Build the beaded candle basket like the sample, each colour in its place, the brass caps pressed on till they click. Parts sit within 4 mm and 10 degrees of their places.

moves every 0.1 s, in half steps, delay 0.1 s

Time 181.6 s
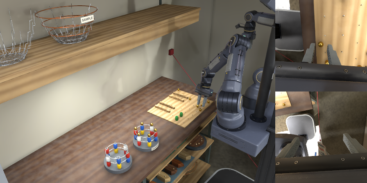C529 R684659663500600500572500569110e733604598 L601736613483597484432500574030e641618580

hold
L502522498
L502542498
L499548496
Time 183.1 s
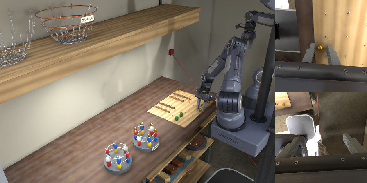C529 R684659663500600500572500569110e733604598 L601745613483597484432500574029e640623585

hold
hold
hold
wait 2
L501482496
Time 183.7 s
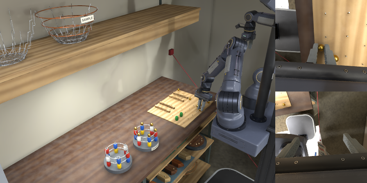C529 R684659663500600500572500569110e733604598 L601745613483597484432500574016e640623585

L499460494
L490432488
L473418474
L449426454
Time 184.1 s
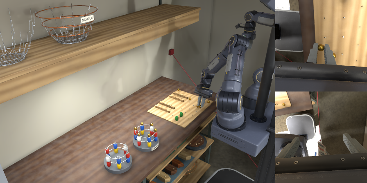C529 R684659663500600500572500569110e733604598 L599733611483597484432500574016e639615577

L429452436
L417468426
L415474422
L414478420
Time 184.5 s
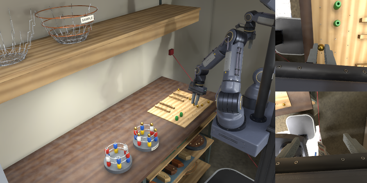C529 R684659663500600500572500569110e733604598 L583724597483597484432500574016e629606569

L415478422
L412478420
L412476420
L415478422
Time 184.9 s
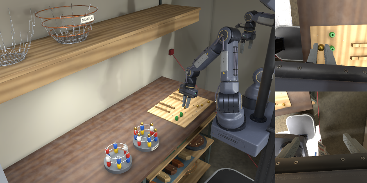C529 R684659663500600500572500569110e733604598 L565720582483597484432500574016e617600562

L415478422
L413476422
L413476422
L415476422
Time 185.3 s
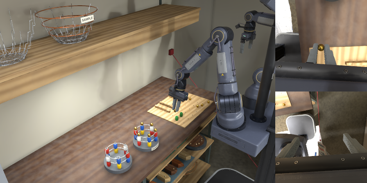C529 R684659663500600500572500569110e733604598 L545714564483597484432500574016e605597553

L417478422
L417480424
L415482422
L414488420
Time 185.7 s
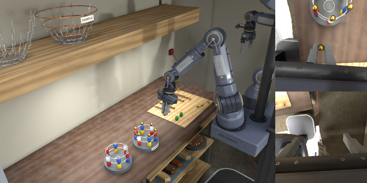C529 R684659663500600500572500569110e733604598 L529711550483597484432500574016e594597544

L415496422
L415504424
L417508424
L414508420
